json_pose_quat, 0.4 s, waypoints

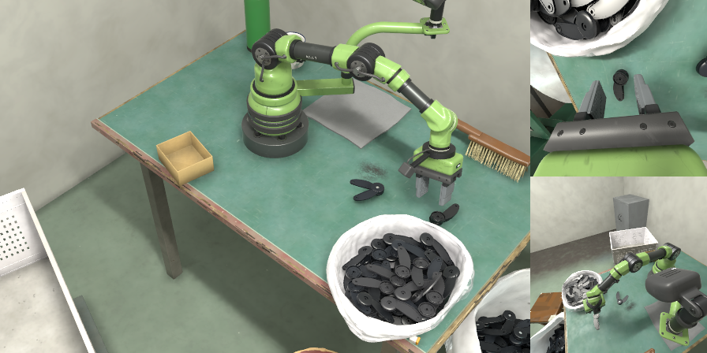R 323 344 94, 29 -2 -96, -66 -73 -18, 46. Camera 1303 -21 1165, -70 -1 -71, 3 100 -4
{"arm": {"position": [0.323, 0.344, 0.094], "rotation": [0.045, -0.920, 0.364, -0.139], "gripper": 0.046}}

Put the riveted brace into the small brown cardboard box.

{"arm": {"position": [0.228, 0.228, 0.089], "rotation": [0.017, -0.872, 0.488, 0.026]}}
